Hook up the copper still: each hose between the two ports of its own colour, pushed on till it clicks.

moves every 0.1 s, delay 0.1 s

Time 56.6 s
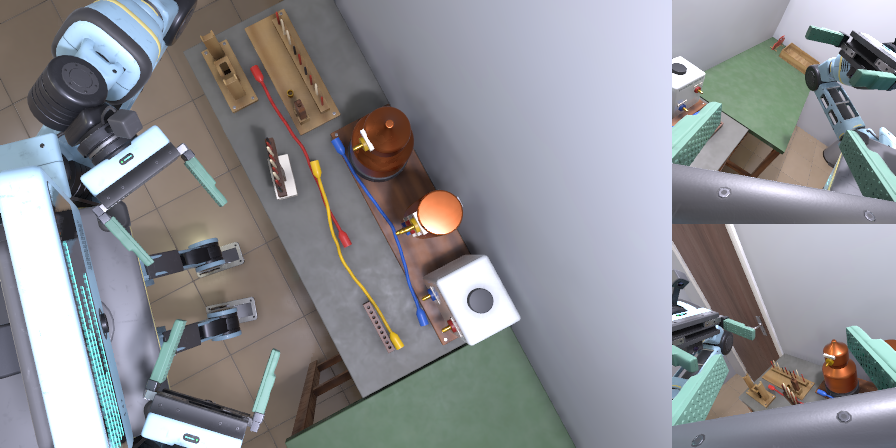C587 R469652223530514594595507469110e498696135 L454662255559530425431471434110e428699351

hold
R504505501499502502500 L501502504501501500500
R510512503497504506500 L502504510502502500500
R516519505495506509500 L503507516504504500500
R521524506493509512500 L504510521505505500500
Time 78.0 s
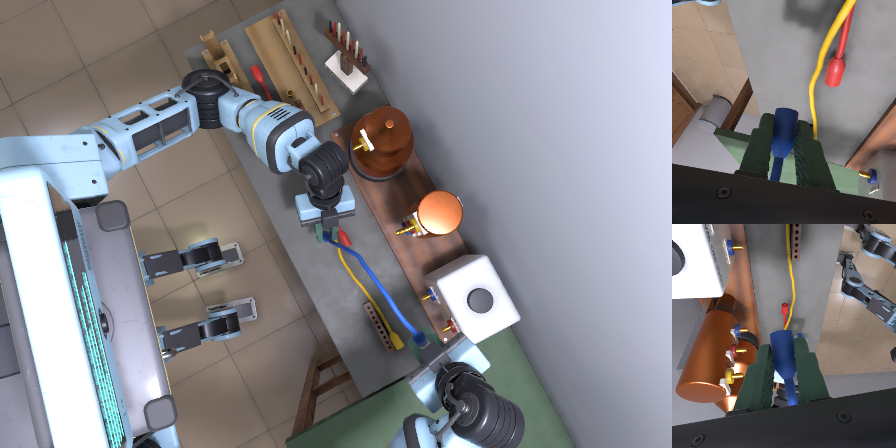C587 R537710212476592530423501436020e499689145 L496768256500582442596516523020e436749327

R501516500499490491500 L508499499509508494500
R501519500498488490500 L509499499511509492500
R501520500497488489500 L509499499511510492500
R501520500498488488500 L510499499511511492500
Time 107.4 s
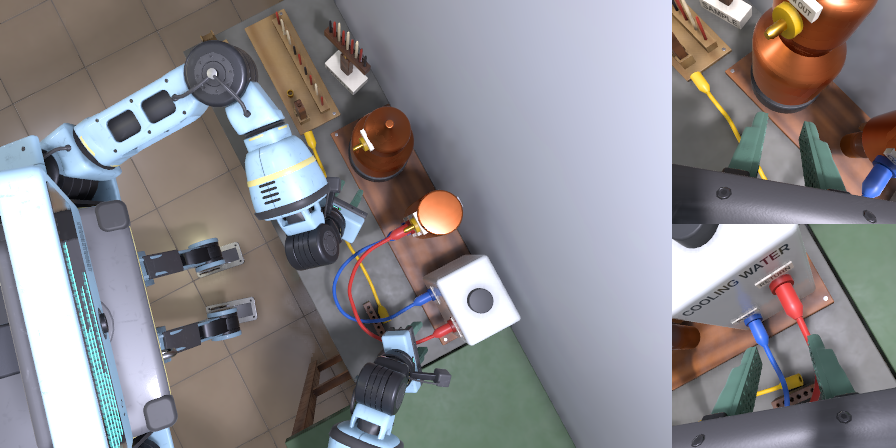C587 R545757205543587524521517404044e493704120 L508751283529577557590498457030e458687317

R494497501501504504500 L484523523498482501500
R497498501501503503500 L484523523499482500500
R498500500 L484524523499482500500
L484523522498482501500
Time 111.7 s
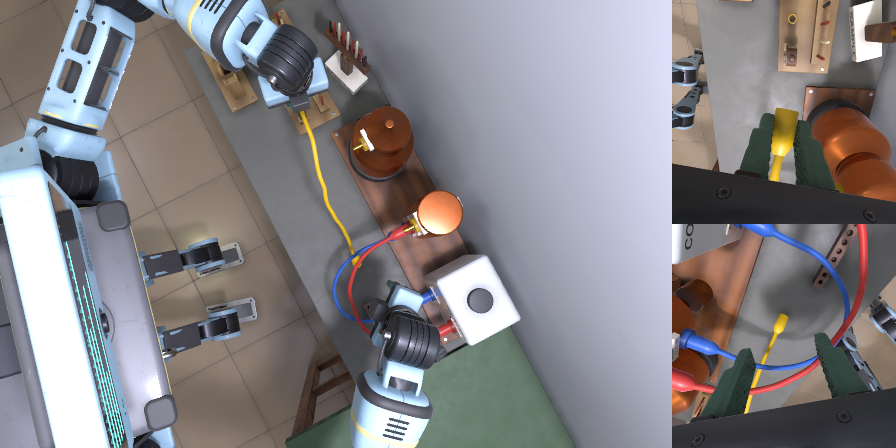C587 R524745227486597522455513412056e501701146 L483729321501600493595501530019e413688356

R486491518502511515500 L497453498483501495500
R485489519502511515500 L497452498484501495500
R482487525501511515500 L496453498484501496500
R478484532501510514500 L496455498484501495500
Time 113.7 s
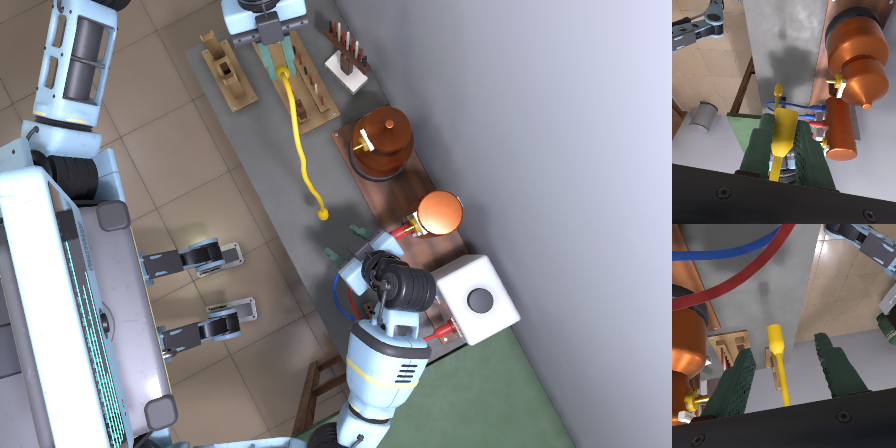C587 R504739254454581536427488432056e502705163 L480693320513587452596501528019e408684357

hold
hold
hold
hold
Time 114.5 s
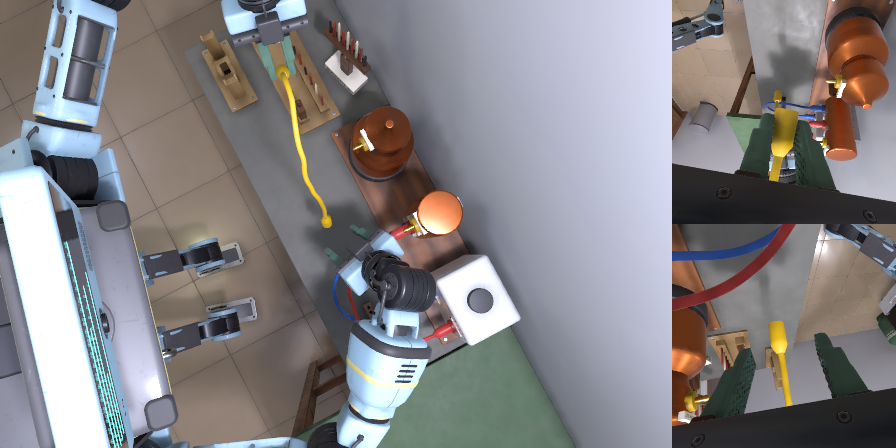C587 R504739254454581536427488432056e502705163 L480693320513587452596501528019e408684357

hold
hold
hold
hold
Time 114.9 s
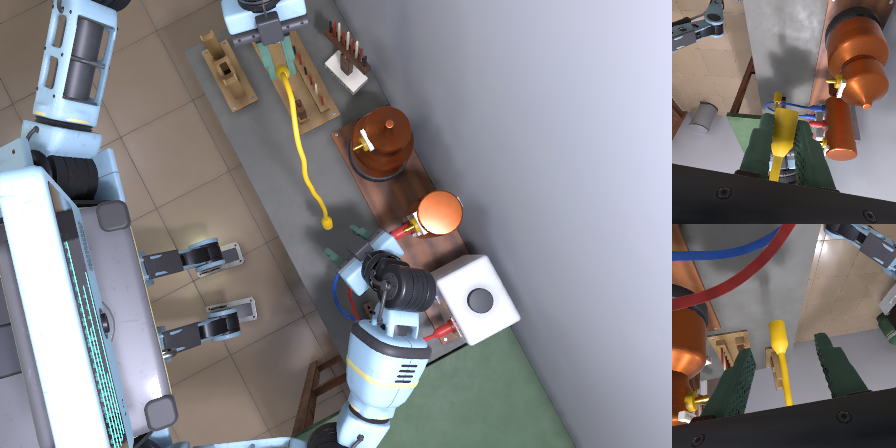C587 R504739254454581536427488432056e502705163 L480693320513587452596501528019e408684357

hold
hold
hold
hold
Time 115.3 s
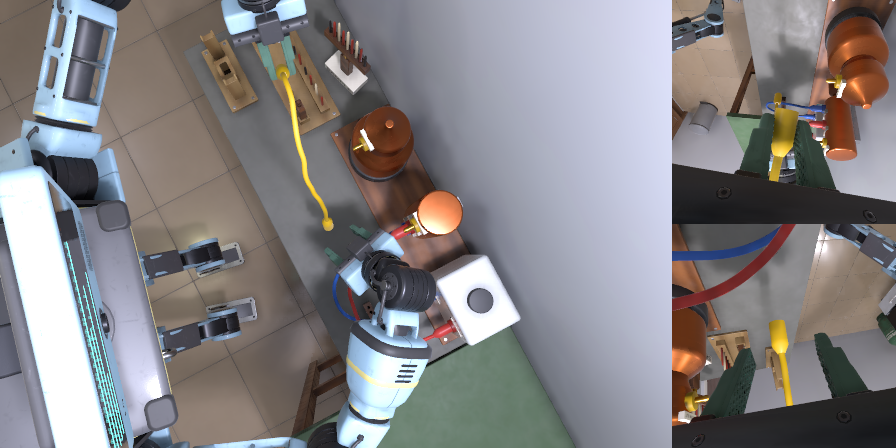C587 R504739254454581536427488432056e502705163 L480693320513587452596501528019e408684357

hold
hold
hold
hold
hold
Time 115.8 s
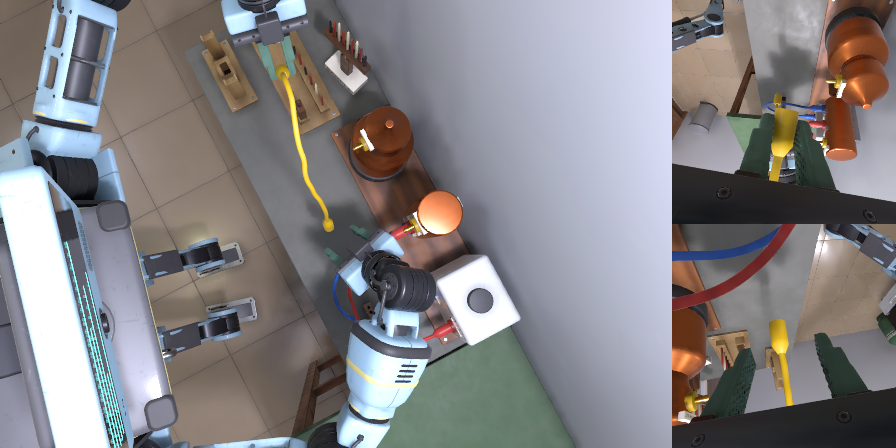C587 R504739254454581536427488432056e502705163 L480693320513587452596501528019e408684357

hold
R496505509499500500486
R492511517498500500500
R489517518
R489519513
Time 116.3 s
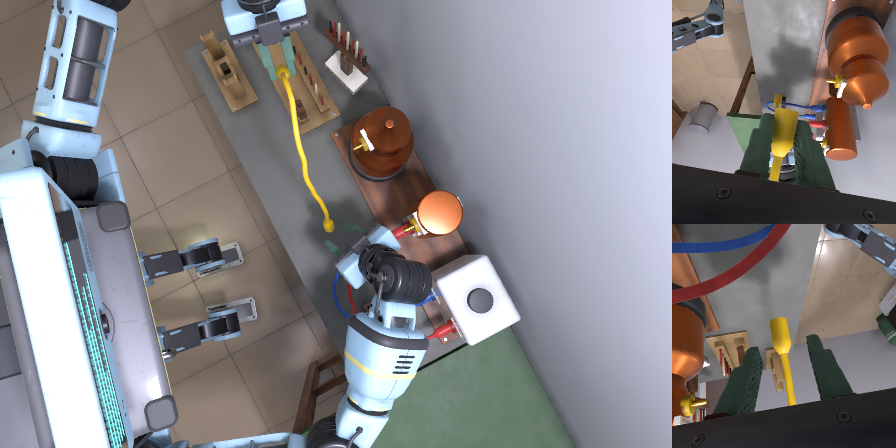C587 R502741258454582534428487432042e501706167 L481693320513587452596501528019e408684357

R489520509
R490517507
R494511505
R497505503
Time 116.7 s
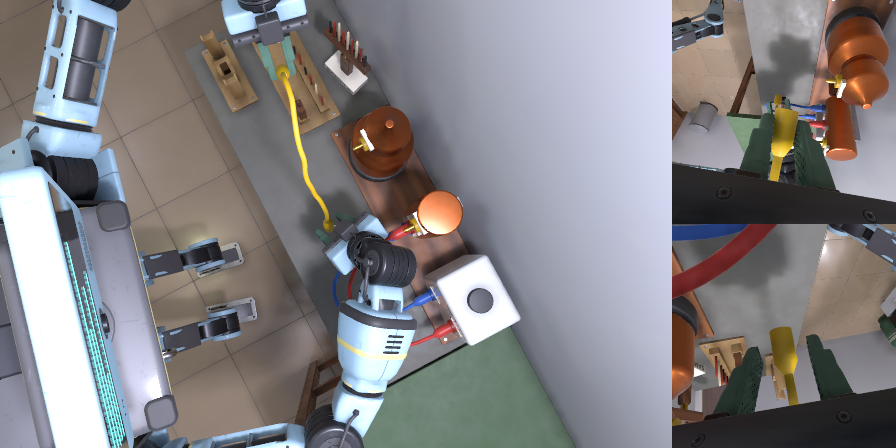C587 R497749262454582534427487432042e501710170 L481693320513587452596501528019e408684357

hold
hold
R500500499500500500460
R500500500500500500460
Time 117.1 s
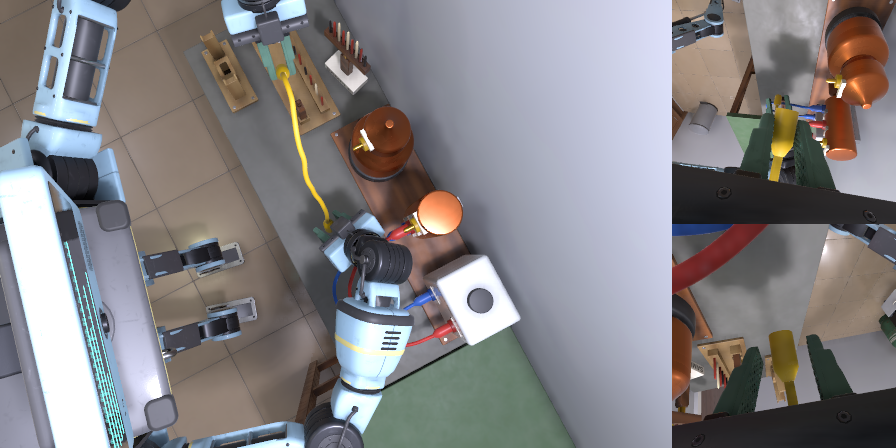C587 R497751263454582534427487432042e501711170 L480693320513587452596501528019e408684357

R500500500500500500464
hold
hold
hold
R502500499500497497500 L501504498502503499500
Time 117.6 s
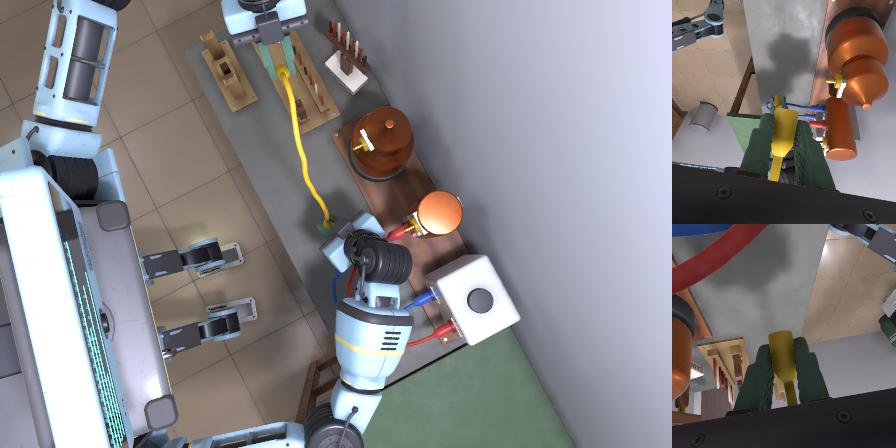C587 R497751263454582534427487432019e501711170 L480693320513587452596501528019e408684357

R504499498499494493500 L502508496505507497500
R505497497499491489500 L503512495508510496500e504496498
R506497496499489487500 L504513494510511496500
R507497496499489486500 L504514493511512496500
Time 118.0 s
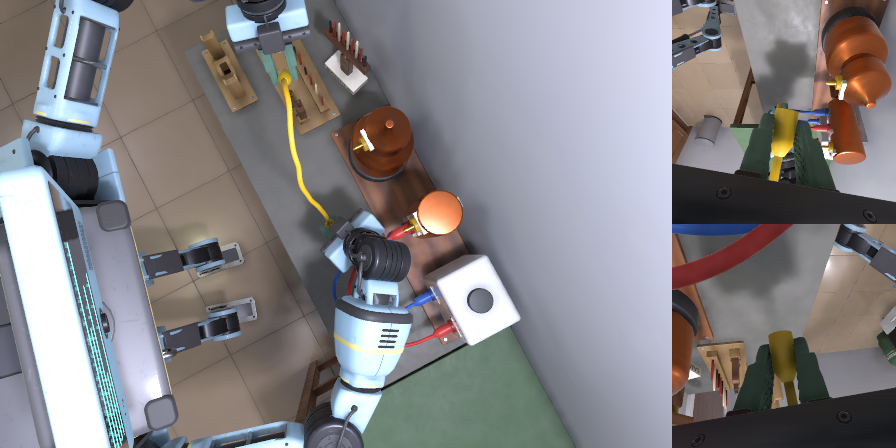C587 R498750262459586530433494426019e501708171 L481696318512590457598496519019e409684357

R507496496499489485500 L505516493511512495500
R507496496498488485500 L505516493510512495500
R507496496498488486500 L504515494510513496500
R507496496499488486500 L505515494511513496500
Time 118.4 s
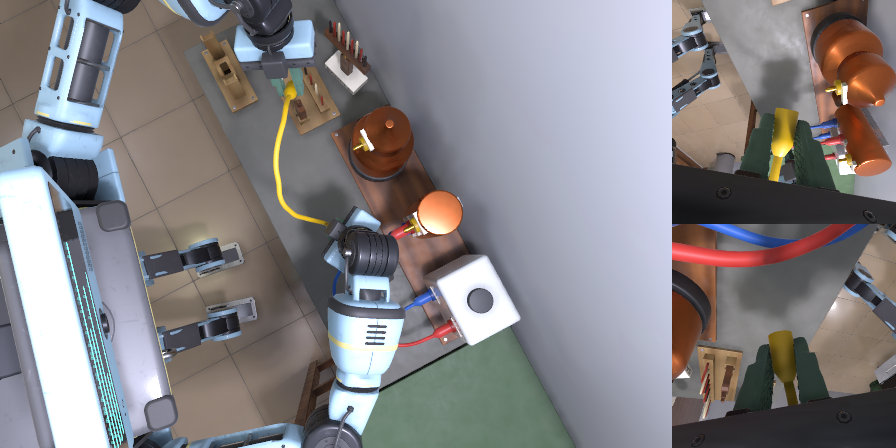C587 R502748260476595521449506414019e500701173 L483703315512595472599487497019e413684355

R508495496499489486500 L505515493511512495500
R508495496499489486500 L505514493511512495500
R508495497499488486500e499485499 L505514494511513495500
R508496497499488486500 L505515494511513495500
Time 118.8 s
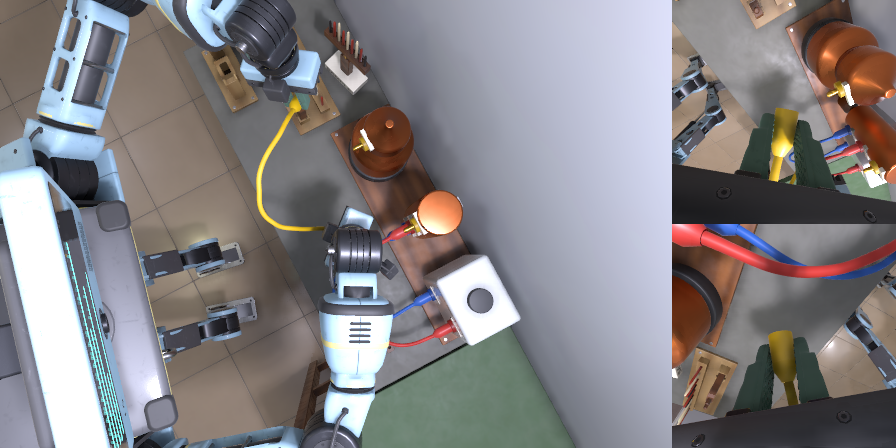C587 R505746259492598518465514407019e500697172 L485709312514598484596483477019e415684355

R508495497499489486500 L505515493510512495500
R508494497499489486500 L506514493510512496500
R508494497498488486500 L506514493511512496500
R509493497498488485500 L506514493511513495500
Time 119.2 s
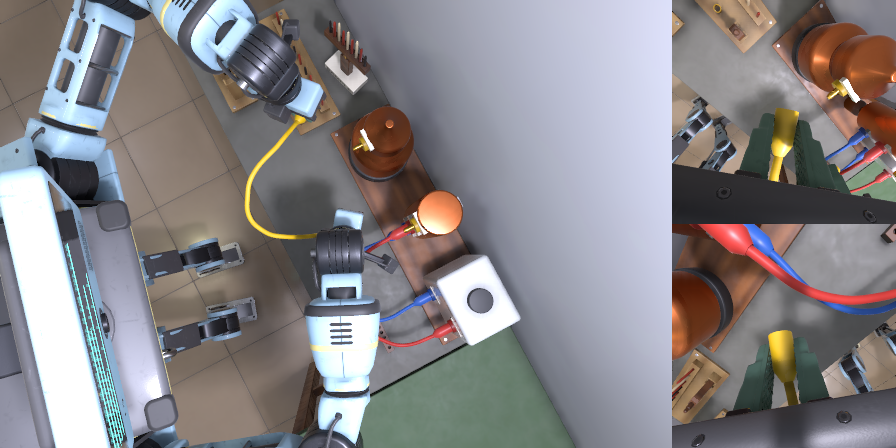C587 R508744257510598516486517403019e500691171 L488716310519598497588482456019e418685354

R510492496499489485500 L506514493511513495500
R511490495499489486500 L505513493511512495500
R513488494499488486500 L506513493510512495500e505499497
R515486493499488486500 L507515492510513496500
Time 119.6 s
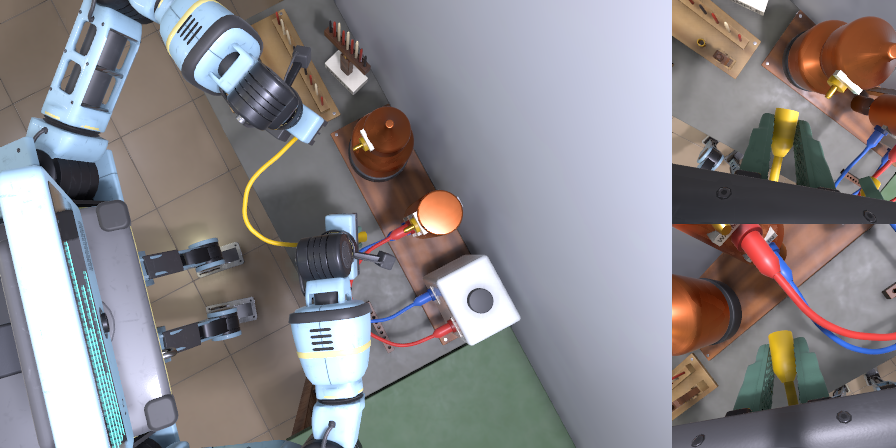C587 R513741255529594517507516402019e499687169 L490722307527596509576485437019e421686353

R516485493499489486500 L507516491511513496500
R516488494499488486500 L509525486510511496500
R517488497499488486500 L512532481509510496500
R517493501499489487500 L517535481508510496500
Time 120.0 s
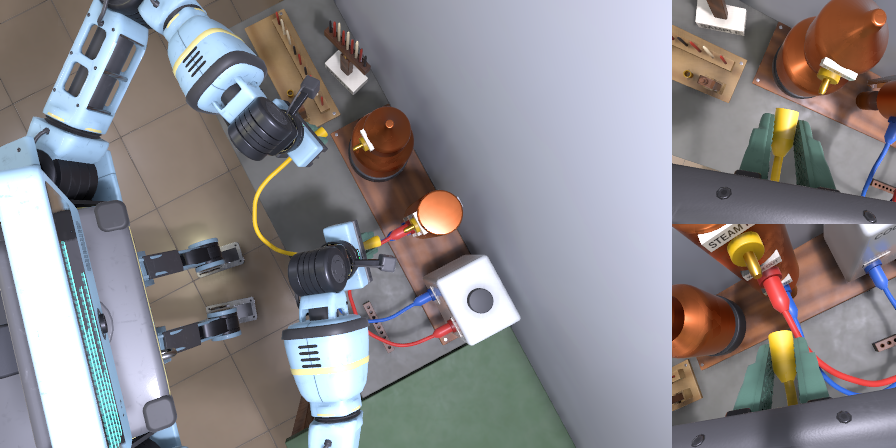C587 R520735252545586523528510405019e499683163 L494730302535592518562492422019e425687351

R516497505499490487500 L520532486507509496500
R513500506499491489500 L519522495506507497500
R509500505500493492500 L515511502505506498500e507501495
L509503503
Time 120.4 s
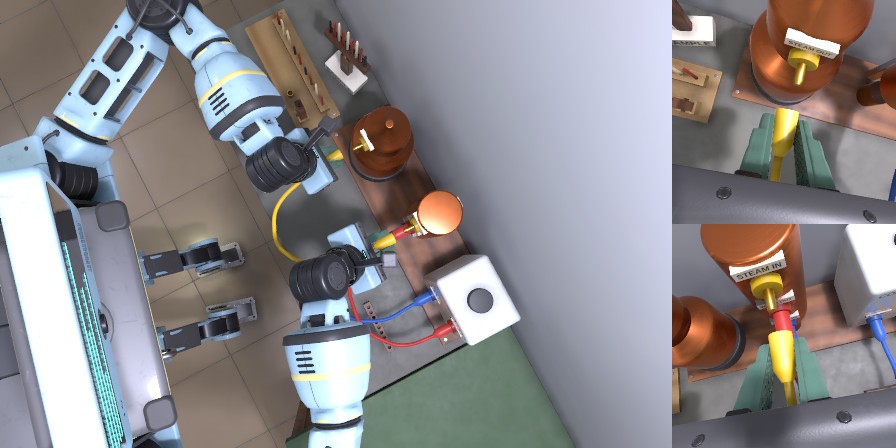C587 R527733254556577529544502410019e499682161 L502744296543587524551498414019e434692346

R501500500
R500500500500500500500
hold
R500500501 L500500501
R503499502 L502500502500501501500
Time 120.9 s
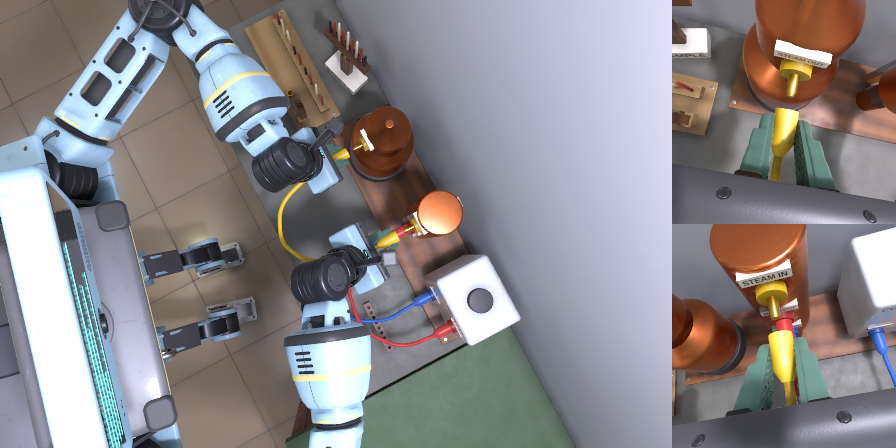C587 R528733254558575531547500412019e499683161 L504744297544586524548500412019e434692346

R505498504 L505500503
R506499504 L506500503499501501500
R507500504 L505500502
R508500504 L506500503
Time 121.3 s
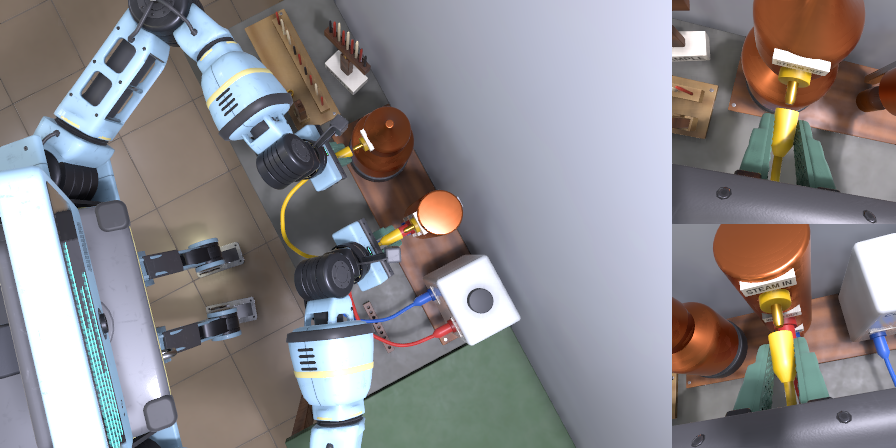C587 R530733256558575531547500412019e499683162 L506744298544587523547500412019e434692346

R507500504 L507500504
R509500505 L509499505
R511500506 L511500506
R514500508 L514500508
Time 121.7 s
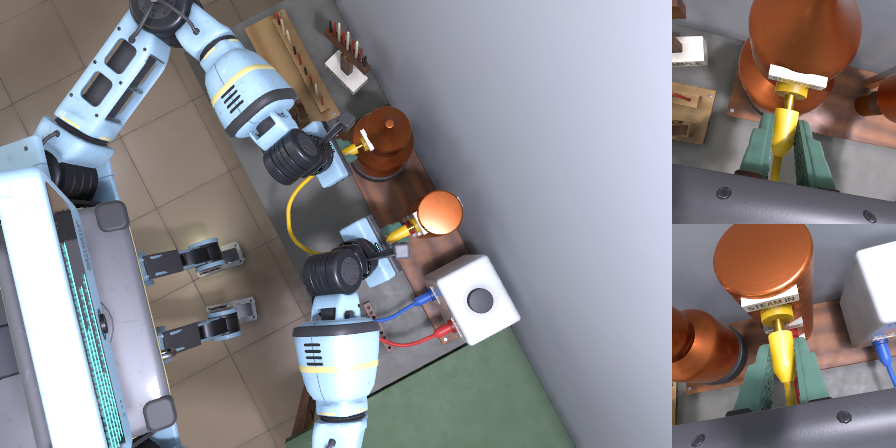C587 R533732257558576531547500412019e499684164 L508744299543587523547500412019e435692345

R518501510 L518500510
R518501510e499499508 L518500510
R521501511e499499507 L520500511
R521501511 L521500511
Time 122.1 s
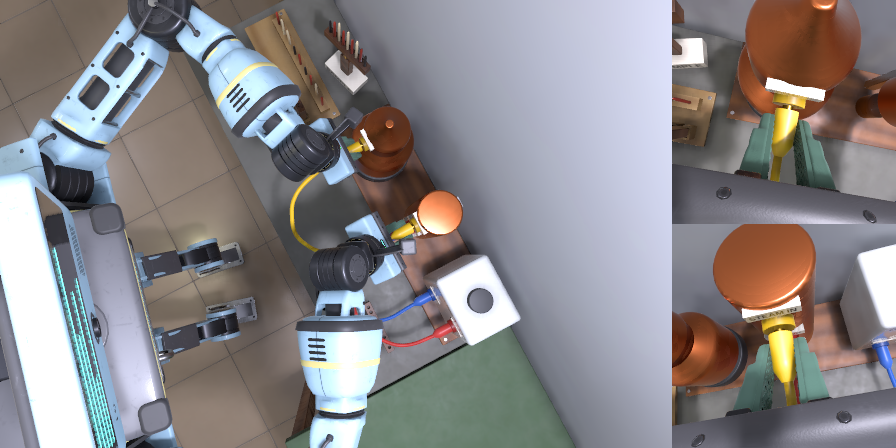C587 R535732258557577530547500412019e499684166 L510744301541589522546500411019e436693344

R520501511 L520500510
L520500511
R519501511 L519500510
R514501508 L514500508
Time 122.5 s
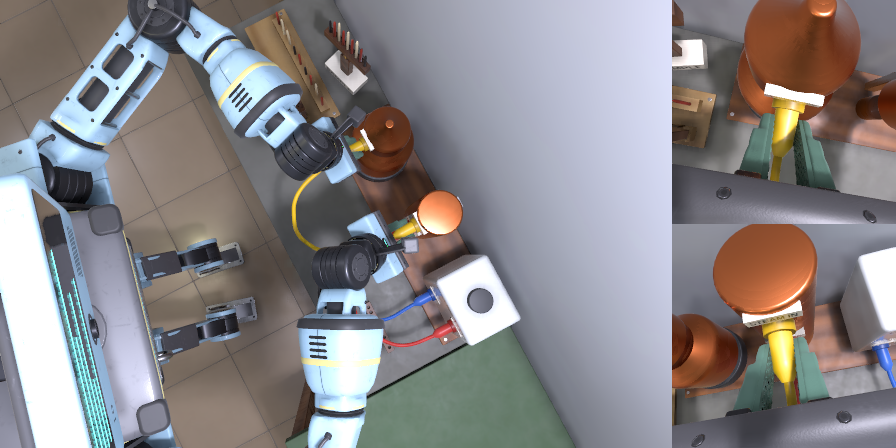C587 R535732259557577530547500412019e499684167 L511744301541589522547501412019e436693344

R509500505 L508500505
R504500503 L504500502
R501500501 L500500501
R499500500 L499500500
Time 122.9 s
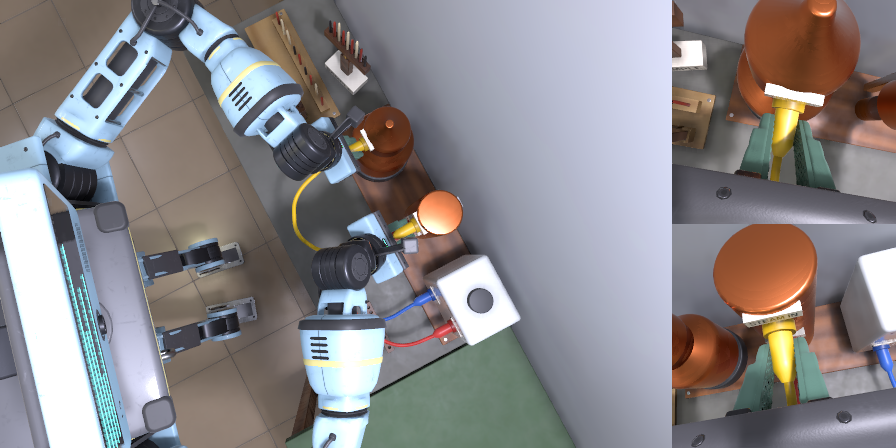C587 R535732259557576530547500412019e499684166 L511744301542588522547500412019e436693345

R498500500 L498500499
hold
hold
R498500499500500500525 L498500499500500500524
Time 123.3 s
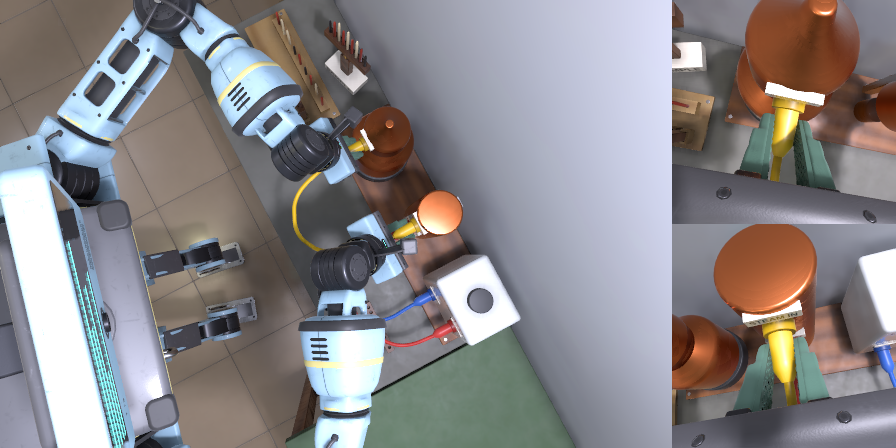C587 R535732259558576531547500412019e499684165 L511744301543587523547500412019e435693345

hold
hold
R500500500
hold
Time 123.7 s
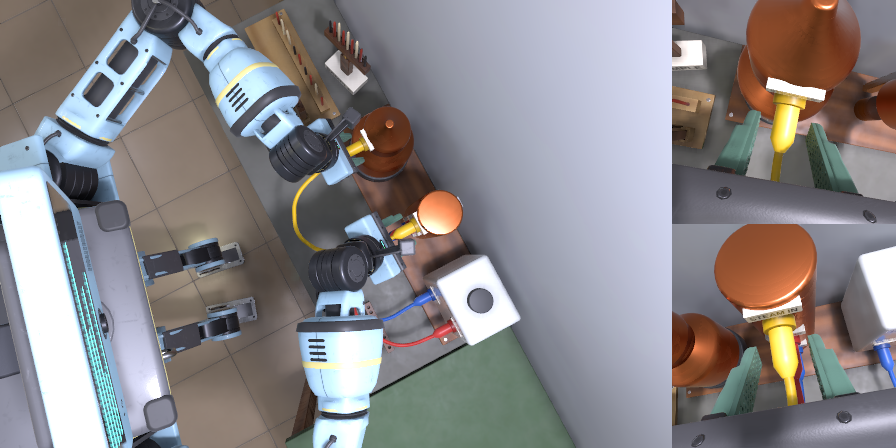C587 R534732258558576531547500412044e499684165 L510744300543587523547500412043e435693345

hold
hold
R497495498 L494489498500501500500e496492502
R493491496 L488477498500503499500e491487504
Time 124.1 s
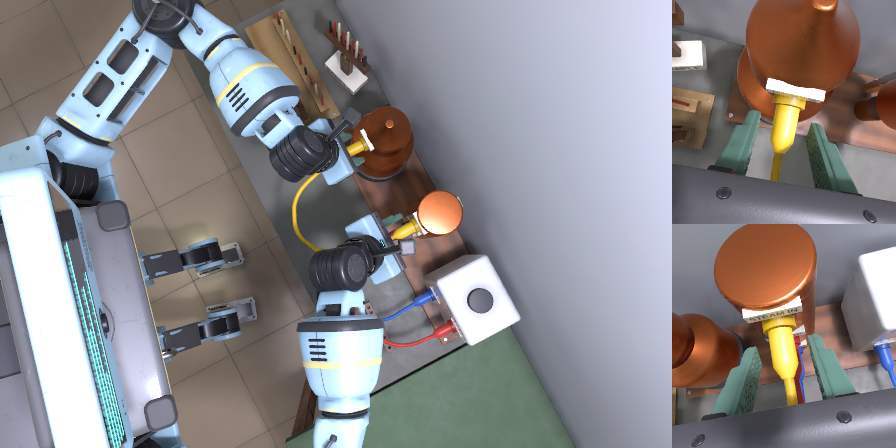C587 R535733258558576531547500412044e499684165 L510744300543587523547500412043e435693345

R490486494 L483470506500507498500e478487512
R488483494 L481469518500511498500
R487484493 L481472530500514497500
R486485491 L482475537500515497500
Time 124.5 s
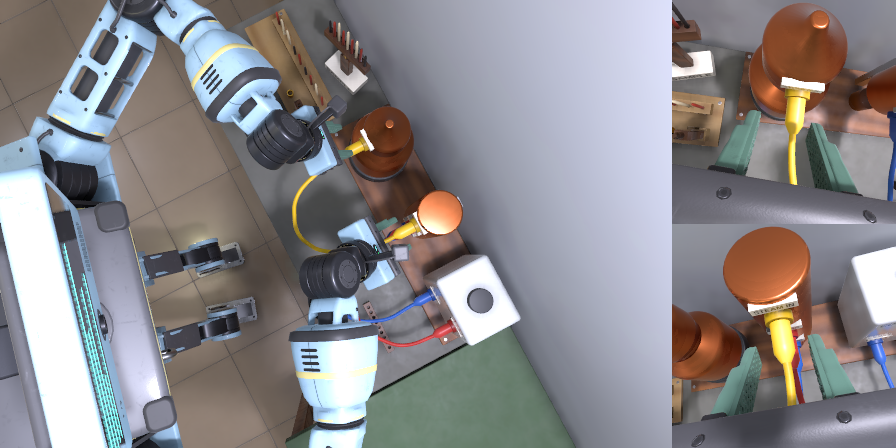C587 R531727256558575531547500412044e498680162 L504732304547586518538499407043e426688350

R486481489 L482475540500516496500
R486481487 L482475539499516496500
R485480486 L482475539499516497500
R485481485 L482476540500516497500
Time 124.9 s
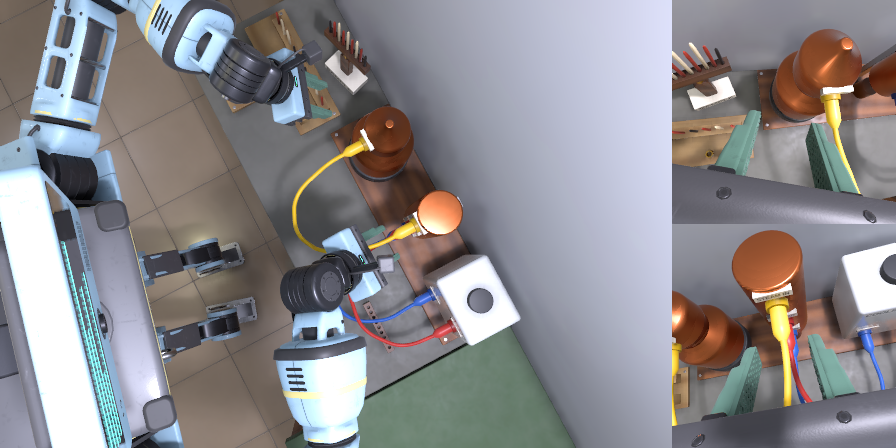C587 R524719251558576531547500412044e497675157 L496721320555583505514496401043e403691360

R486482485 L483480541500517496500
R487483485 L485484541500517496500
R489484487 L488492541500517496500
R490487489e494489489 L491501540500518496500
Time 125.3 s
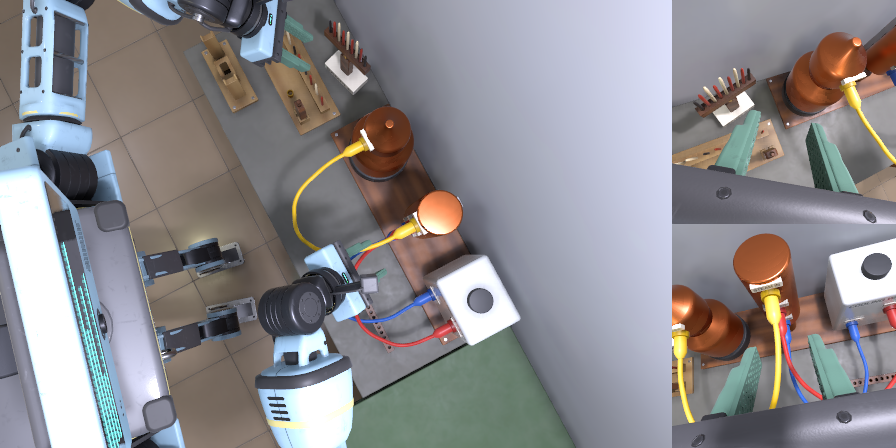C587 R518711245558576531547500412044e495671151 L488712338559580489489495401043e386695362

R493490491 L495511539500518496500
R494493494 L498519537500518496500
R497496497 L502527535500517496500
L505533534500517496500
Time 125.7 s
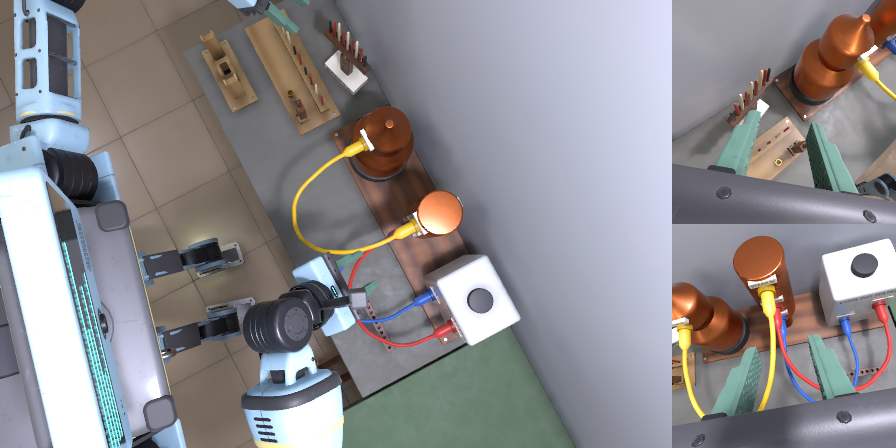C587 R514706241558576531547500412044e493667147 L485716356558576472462495408043e381699362

L507537532501516496500e516502501
L507539530501516496500
L508538527500515496500
L509540520500514497500
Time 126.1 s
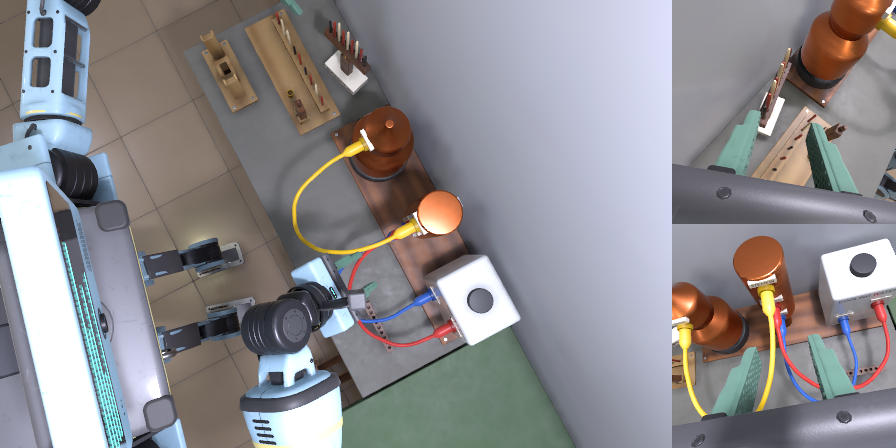C587 R514706240558576531547500412044e493667147 L488731370554573458440498420043e388701363

L509533509501511498500
L507524499501507498500
L504513497
hold
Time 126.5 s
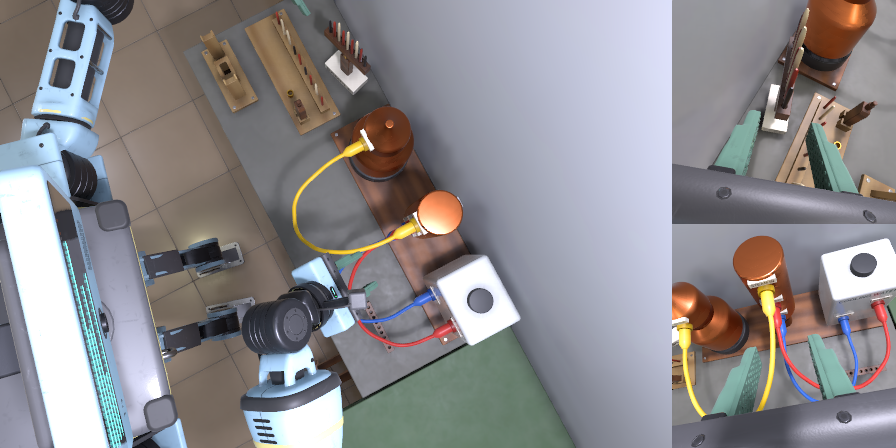C587 R514706241558576531547500412044e493667147 L491746374549570449428500431043e399705361

hold
hold
L505507495
L511515489500500501500
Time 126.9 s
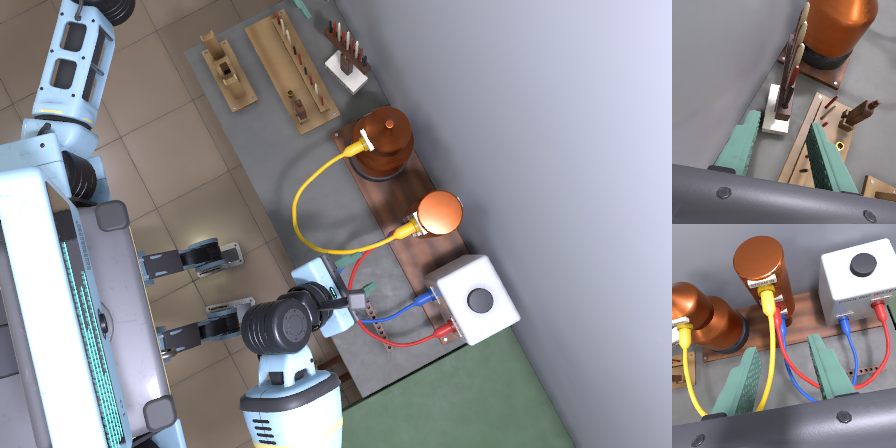C587 R514706241558576531547500412044e493667147 L492747374549570449427501431043e399705361

L513520485
L513520485
L513518486
L511515488
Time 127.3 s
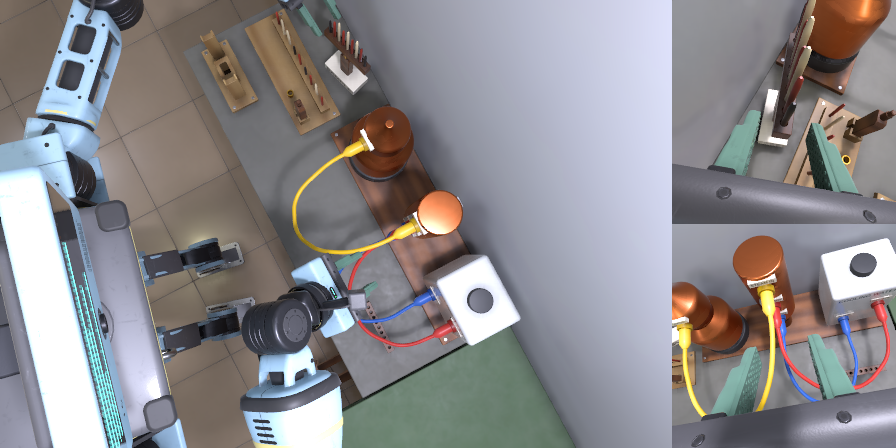C587 R514706240558576531547500412044e493667147 L497756368548571449427500431043e403708361

L507510493
L503505497
hold
hold
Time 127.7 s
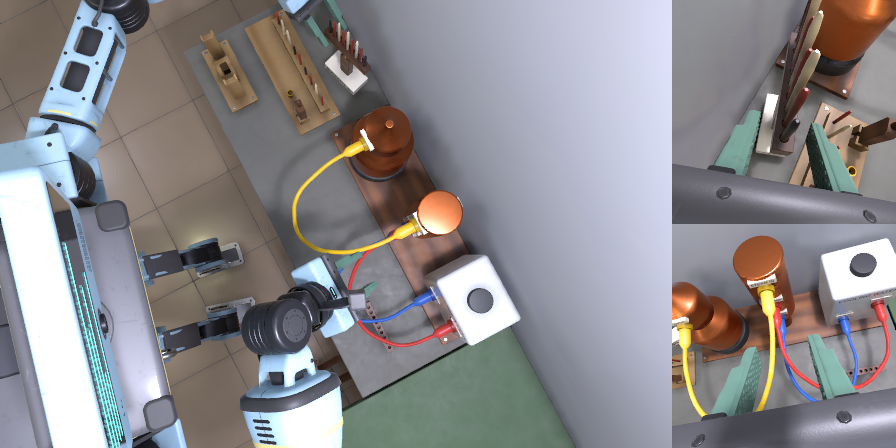C587 R514706241558576531547500412044e493667147 L500760365548571449427500431043e405710360

L500500500500500500460
L500500500500500500460
L500500500500500500460
L500500500500500500471
hold
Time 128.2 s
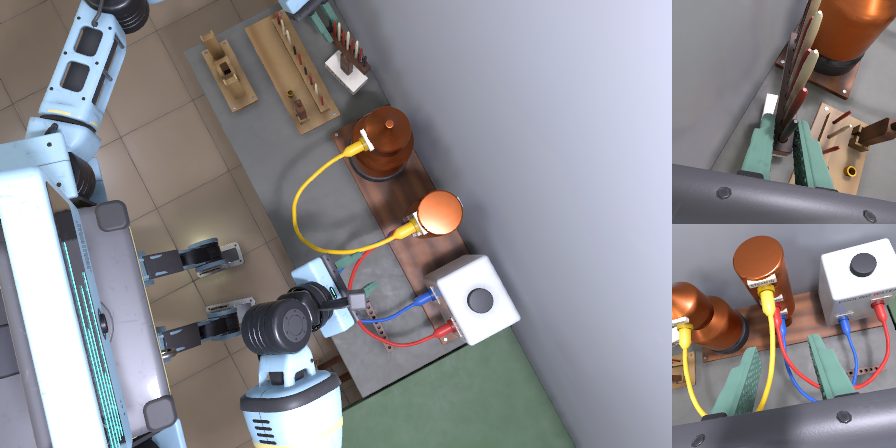C587 R514706240558576531547500412044e493667147 L500760365548571449427500431017e405710360

hold
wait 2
L499487499e499492502
L498472498500501500500
L497459494
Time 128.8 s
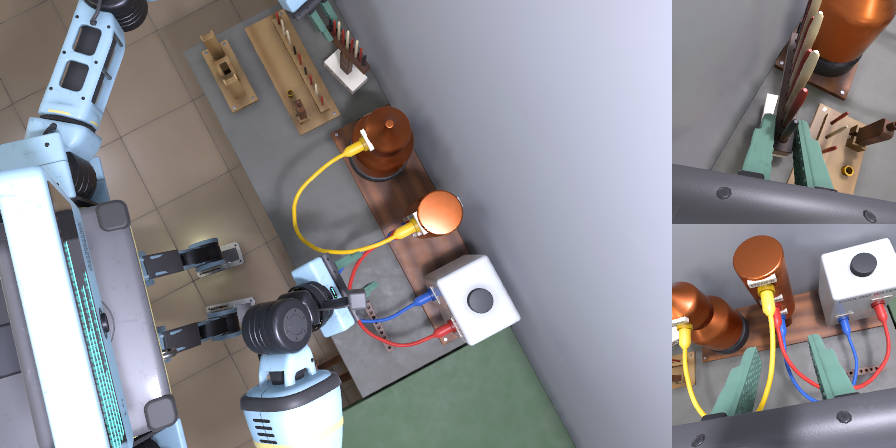C587 R514706241557576531547500412044e493667147 L500756365548571449427500432017e405708360

L495452490499502500500
L493449487499503500500
L491450484500504499500
L487456476500506499500
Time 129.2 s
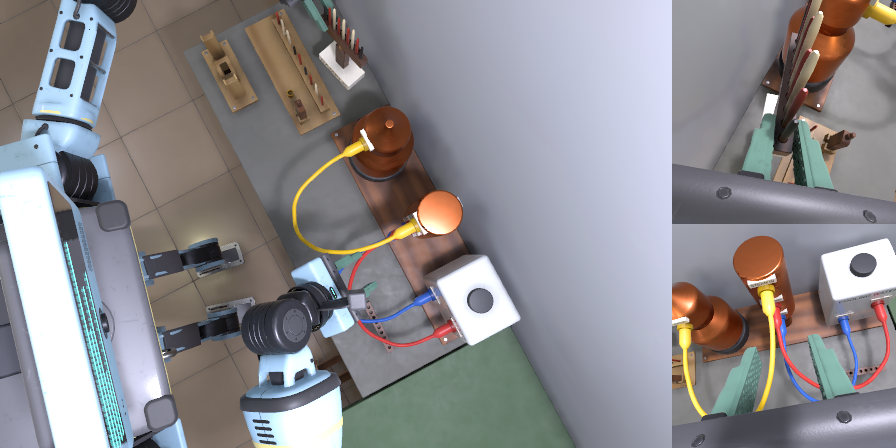C587 R514706241558576531547500412044e493667147 L497735360546571447425500434017e401702361

L483463469499508500500
L479475461499509500500
L476486455500511499500e479497502
L474495453500512499500e481498502
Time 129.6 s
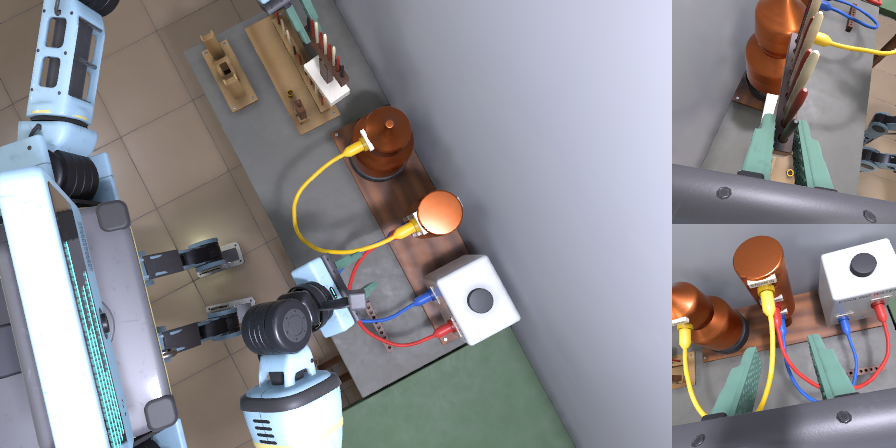C587 R514706241558576531547500412044e493667147 L489722345539571442417500444017e395699362

L474498452499512500500
L474501452499511501500
L475500452499511500500
L474502452499512500500
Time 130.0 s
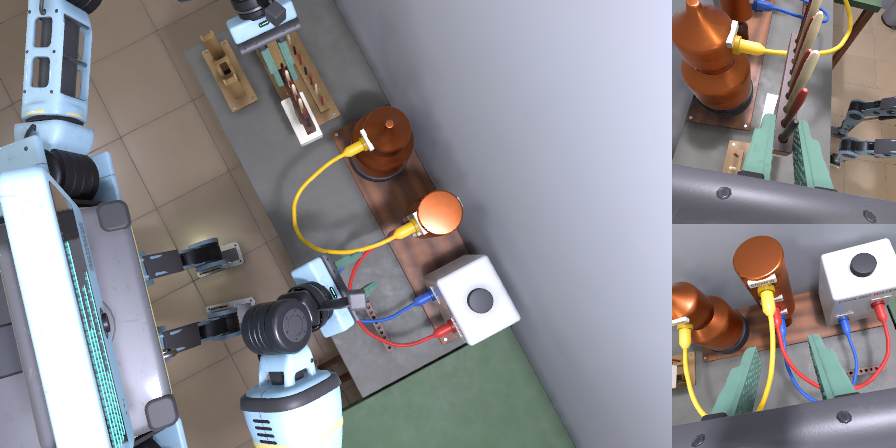C587 R514706241558576531547500412044e493667147 L478721324529571436409500459017e388698362

L475505454500511500500
L480518462500509500500
L485532473499507500500
L492542486499504500500
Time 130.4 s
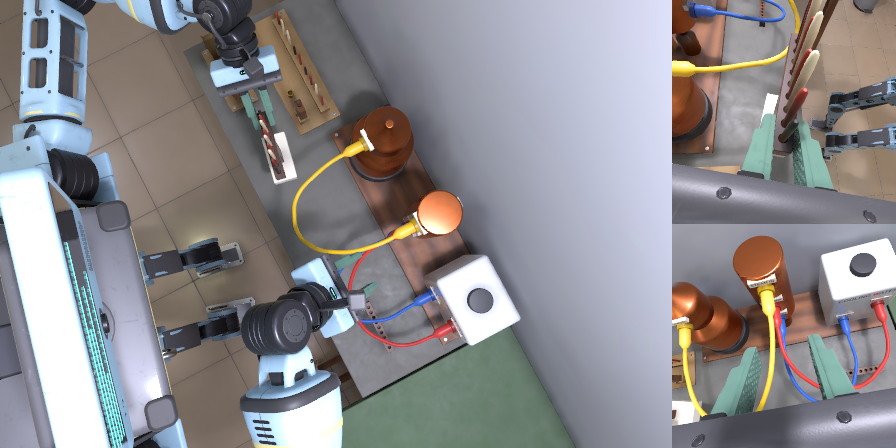C587 R514706240558576531547500412044e493667147 L468726306519572433404500473017e385700363

L498545496
L500544499
L500541500e501504500
L500534500
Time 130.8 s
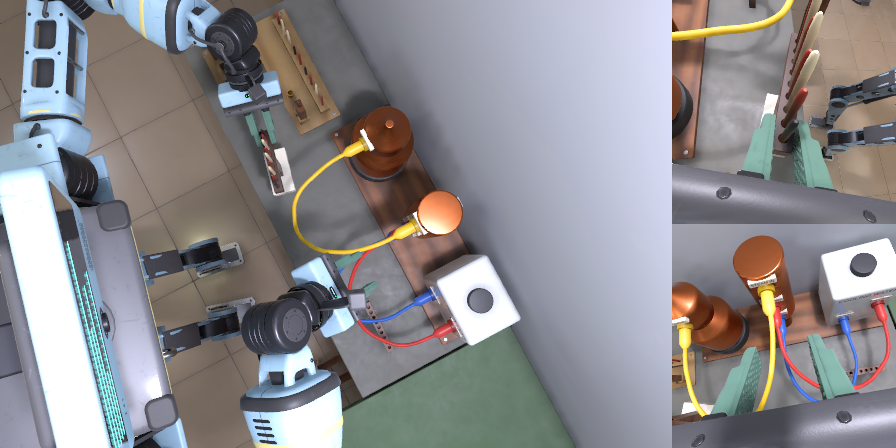C587 R514706241558576531547500412044e493667147 L467746303517571432403500475017e384704363

L500525501
L500515501
hold
hold
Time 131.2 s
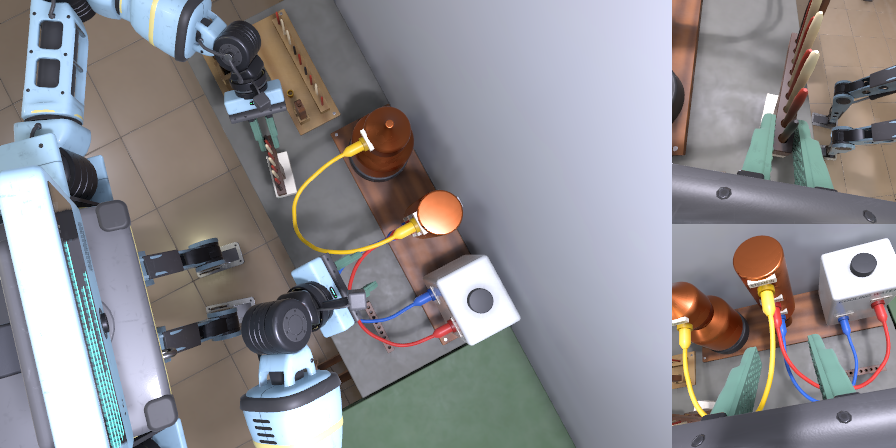C587 R514706241558576531547500412044e493667147 L467755304517571432403500475017e384705363

hold
L499506499499500500500
L499512499
L500511500
L500506500500500500527
